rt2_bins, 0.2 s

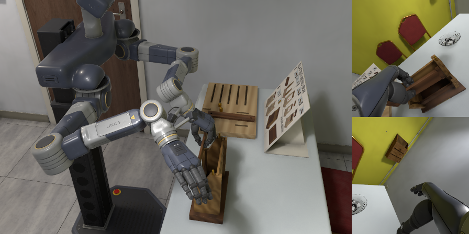R 473 -541 375, 27 -32 -91, 58 -70 42, 96, tips 15 -12 123, 21 106 124, 4 106 125, -13 107 122, -28 104 102. L 461 -207 261, 1 5 -100, -100 5 -1, 3, tips 14 -38 124, 23 -56 125, 6 -56 125, -10 -43 56, -22 -42 51. Base. Camera 548 -1198 1084, -15 80 -58, 99 16 -3

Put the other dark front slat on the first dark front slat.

0 128 128 128 128 128 128 0 128 128 128 128 128 128 128 128 128 128 128 128 128 128 128 129 118 109 128 128 128 255 128 128 128 128 128 128 128 128 128 128 128 128 128 128 128 128 128 128
